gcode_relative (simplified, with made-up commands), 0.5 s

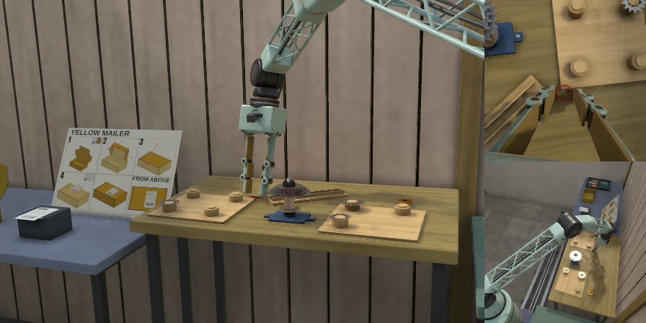R 806 -590 40, 7 22 -97, 97 -26 1, 45. Base. Camera 228 912 463, 37 -90 -21, -93 -37 -4

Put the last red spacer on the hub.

G91 G1 X-0.2 Y-0.1 Z-9.1 A-0.2 B-0.1 C0.0 S45.4
